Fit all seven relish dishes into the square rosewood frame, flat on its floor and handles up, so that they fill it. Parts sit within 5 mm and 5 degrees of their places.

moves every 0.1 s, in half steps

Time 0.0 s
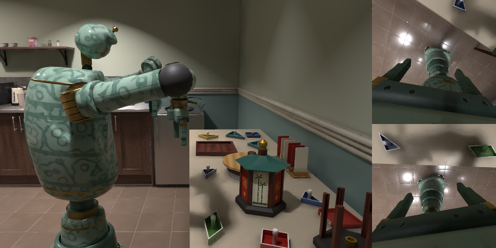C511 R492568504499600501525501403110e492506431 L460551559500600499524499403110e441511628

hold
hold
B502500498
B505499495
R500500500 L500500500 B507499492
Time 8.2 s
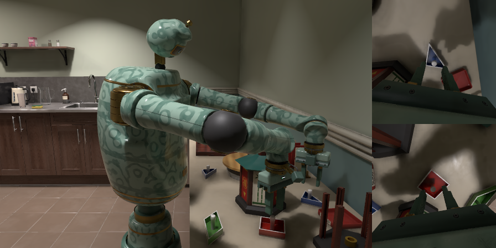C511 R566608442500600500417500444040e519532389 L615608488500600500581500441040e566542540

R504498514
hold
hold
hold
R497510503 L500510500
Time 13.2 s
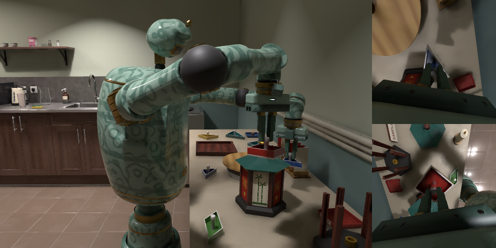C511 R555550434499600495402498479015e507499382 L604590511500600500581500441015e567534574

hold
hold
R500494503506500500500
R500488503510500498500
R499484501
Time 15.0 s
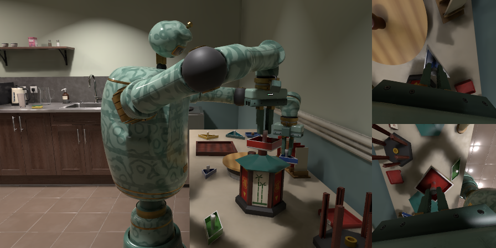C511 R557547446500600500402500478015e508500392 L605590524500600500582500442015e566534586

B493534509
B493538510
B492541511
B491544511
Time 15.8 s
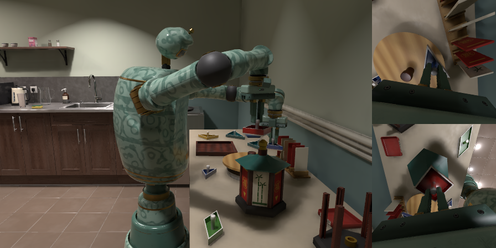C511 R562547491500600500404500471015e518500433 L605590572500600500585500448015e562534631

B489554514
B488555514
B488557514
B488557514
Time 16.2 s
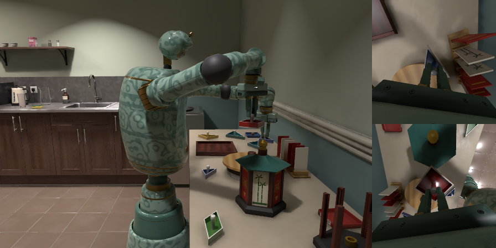C511 R564547519500600500406500467015e522500460 L603590602500600500588500452015e558534660

B488556515
B489554515
B489554514
B489553513
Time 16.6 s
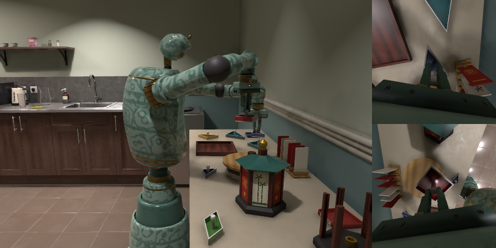C511 R564547549500600500407500463015e525500488 L600590633500600500590500456015e552534689

B489550513
B490549513
B491546512
B491543511
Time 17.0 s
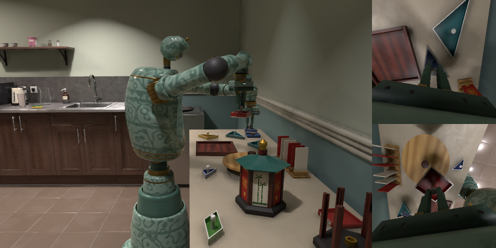C511 R564547575500600500409500459015e527499512 L596590660500600500591500459015e546534714

B492539510
B493536509
B493532508
B494528507
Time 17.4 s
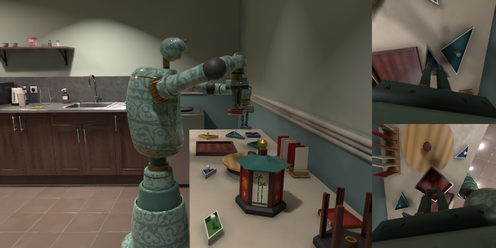C511 R563547594500600500410500457015e528499530 L593590680500600500592500462015e541534732

B495524506
B496519505
B497514504
B498510503
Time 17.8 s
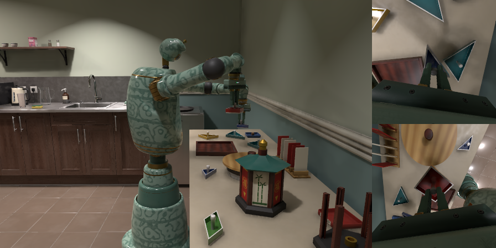C511 R562547604500600500410500456015e528499540 L590590691500600500593500463015e538534742

hold
hold
hold
hold
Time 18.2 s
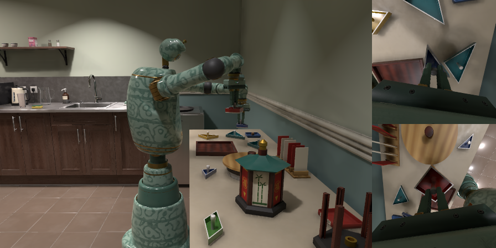C511 R562547605500600500411500455015e528500541 L590590692500600500593500463015e538534744

hold
L497498500
L490500491500502500500
L478502480500506500500
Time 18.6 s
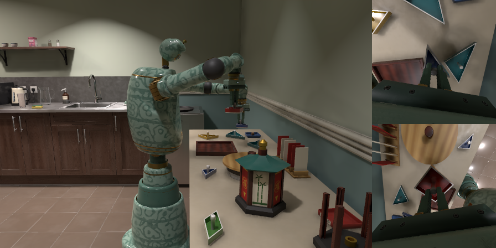C511 R562547605500600500411500455015e528500541 L589590692500600500593500463015e538534743

L459504462500514500500
L441506449500520500500
L424510431500528500500
L414512422501536501500
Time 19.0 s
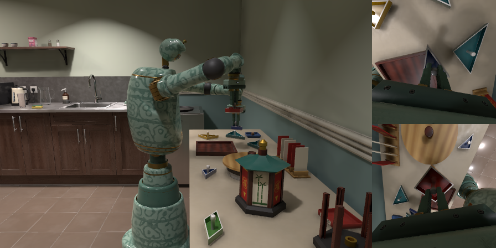C511 R562547605500600500411500455015e528500541 L578591681501600500586499450015e538535742

L408516417500540503500
L411516419499538501500
L422520429499532501500
L436522442500524500500e509526460
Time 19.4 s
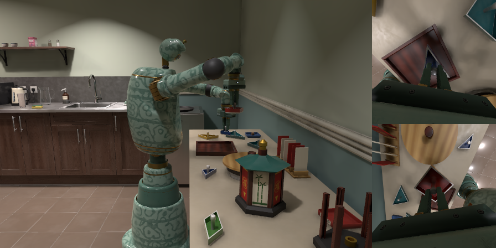C511 R562547605500600500411500455015e528500541 L559595664500600500569500428015e541538734

L460528464500514500500
L481528483500506500500
L494520495499502501500
L497508500
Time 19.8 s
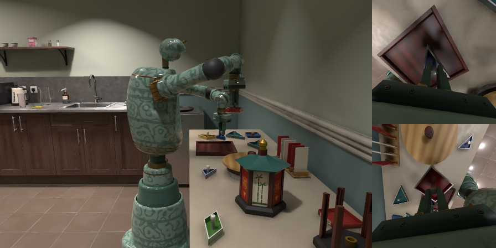C511 R562547605500600500411500455015e528499541 L554601658500600500564500423015e542543730

L499502501
hold
hold
L499504499
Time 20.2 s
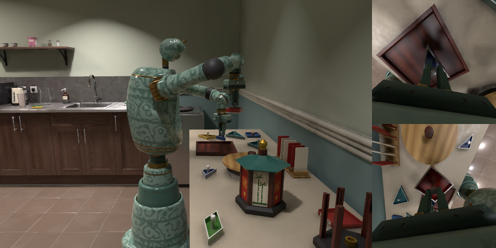C511 R562547605500600500411500455015e528499541 L554601658500600500564500423015e542543730

L496510499499500501500
L496524499
L497536500
L497542500
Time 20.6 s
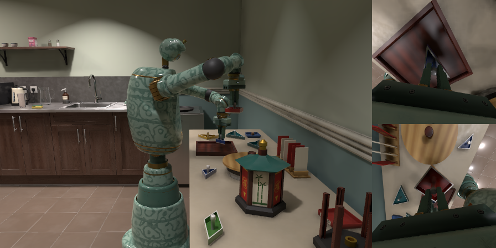C511 R562547605500600500411500455015e528499541 L553608658499600499564500423015e541546730

L499538499500502500500
L499528499
L497522500
L499518501
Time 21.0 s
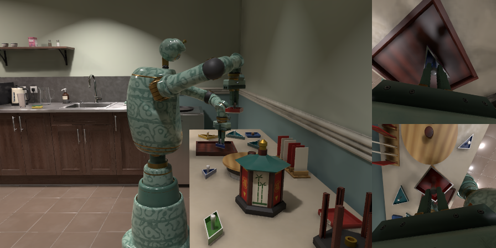C511 R562547605500600500411500455015e528499541 L553614658499600499564500423015e540550729

L500516500
L500512500
L500508500
L500506500
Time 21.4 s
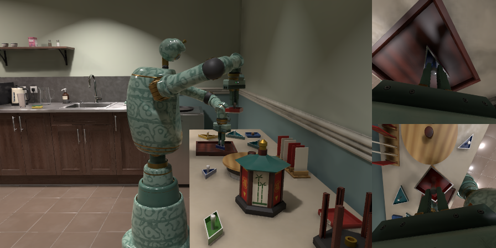C511 R561547605500600500411500455015e528499541 L553616658499600500564500423015e539551729

hold
hold
L500502500500500500526
L500500500
L500496500
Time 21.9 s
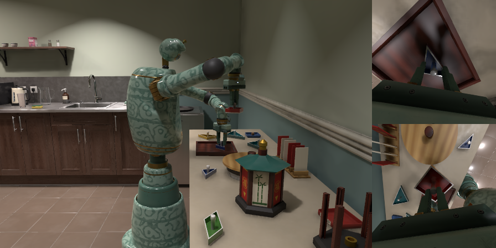C511 R562547605500600500411500455015e528500541 L553616658499600500564501423041e539551729

L497490500
L497484500
L499476501
L499458504500498500500
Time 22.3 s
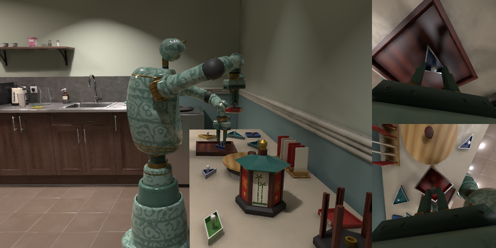C511 R562547605500600500411500455015e528499541 L553612658499600500564500423041e540549729

R499500501 L496440513e504472517
R495508509500502500500 L492442541501496499500e494472543
R490518520500504500500 L485456573501492499500
R485538538500506500500 L479472600500490500500
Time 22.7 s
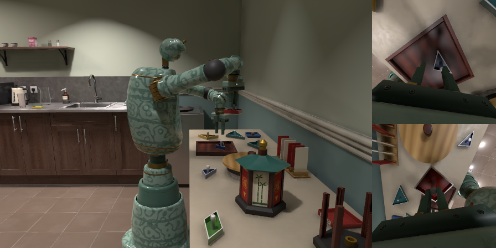C511 R560550608500600500410500457015e529501542 L551601669500600500567500426041e538543739

R476556554499510499500 L477486614500490500500
R469574567499516499500 L475494620501488501500
R467582575500522500500 L475500620501486501500
R466586580501524499500 L475502620500486500500
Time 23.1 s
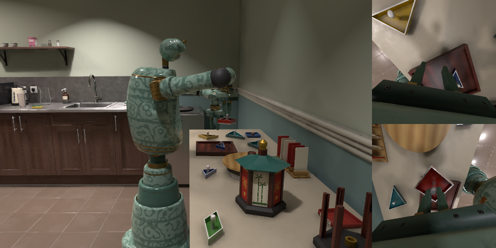C511 R554567623500600499405499470015e537509551 L546600695500600499574500433041e523539761

R464588581501524499500 L473504622500486500500
R463590580501524499500 L473508622501488501500
R467588575501522499500 L476510616501490501500
R472582564501518499500 L479514603501490501500
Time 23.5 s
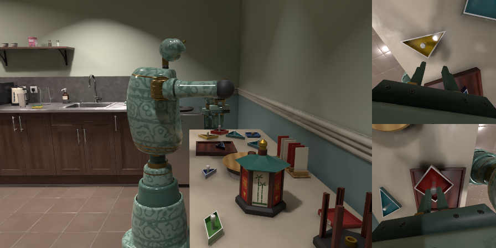C511 R546586640500600499401500486015e543523566 L540602721500600499579499439041e500534777

R478570551501514499500 L484518583501492501500
R486556530501508501500 L488524552
R494540513501504501500 L494528524
R497524503 L499520507
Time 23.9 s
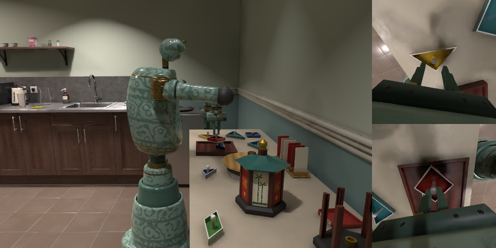C511 R543598646500600500400500492015e545532573 L538608731499600500581500441041e490532781

R500510500 L500510500
hold
R499500499
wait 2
R500498500
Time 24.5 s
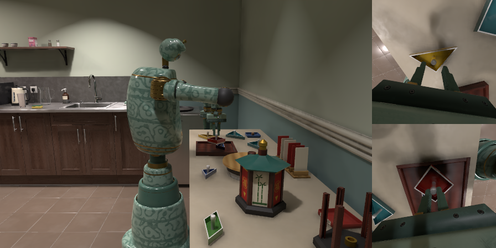C511 R543599646500600500400500492015e544533574 L538608731499600500581500441041e490532781

hold
L500500500
R497504503503500497500 L500506503
R495510506506500497500 L499514504
R495520506507500498500e495528493 L499524504
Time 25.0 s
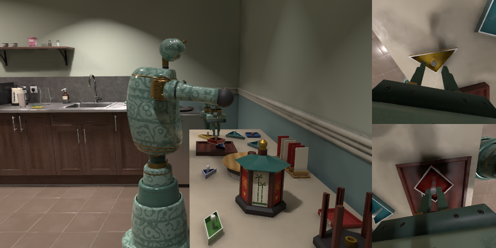C511 R543600647501600502400501492015e544534573 L538610731499600500581500441041e490532781

R497530503 L500530503
R499536501 L500530500
R500534500 L499528499
R499528501 L500522500500498497500
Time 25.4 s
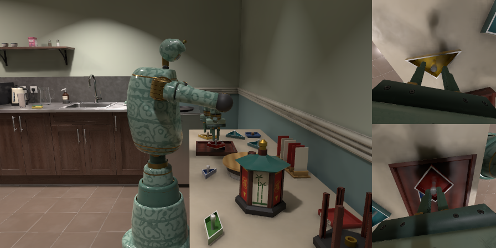C511 R542607647501600504400501492015e543540573 L538616732499600500581500441041e491535780

R500522503 L500514500
R501518501 L499508499500500500500
R501516499 L499506499
R500512500
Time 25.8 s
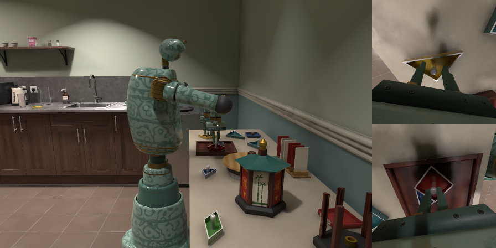C511 R543612647501600504400501492015e543543574 L538619732500600500581500442041e492536780

R500508500 L499500501
R500504500
hold
hold
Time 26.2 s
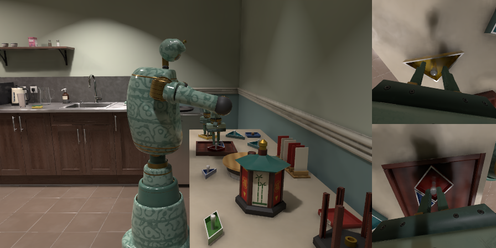C511 R543613647501600504400501492015e543544574 L538619732500600500581500442041e492536780

L500498500500500500460
hold
hold
L499500499
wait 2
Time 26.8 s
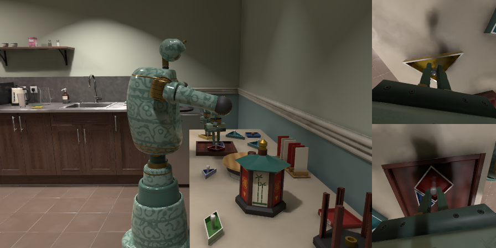C511 R543613647501600504400501492015e543544574 L538619732500600500581500442015e492536780

R497500500
R497502500
R499502499500498500500
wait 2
R499502499500500500525 L500490500
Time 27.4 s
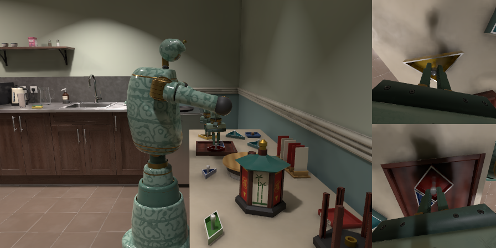C511 R543613647501600504400501492015e543544574 L538619732500600500581500442015e492536780

L499476499
R500498500 L500452497
R500492500 L500432494
R500486500 L503422476500494500500
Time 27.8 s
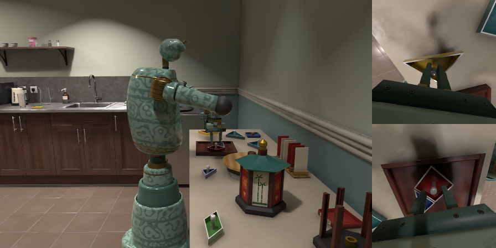C511 R543613647501600504400501492040e543543574 L538610731500600500581500442015e490533781

R499480499 L506426457500484500500
R500464497497500500500 L509440446500468500500
R501446490494502500500 L511456440500452500500
R500444470 L510468441500444500500
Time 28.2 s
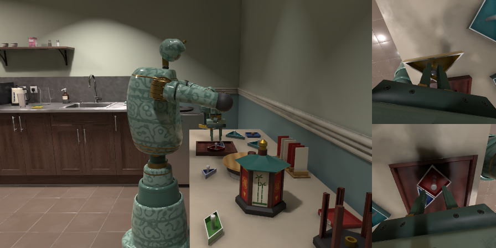C511 R543605647501600502400501492040e544538573 L540596720500600500593500462015e497533778

R502452445496502502500 L509474443499444499500
R503464416 L507478442501444499500
R505474399 L507482442500444500500
R506484392499502501500 L511484440499448499500
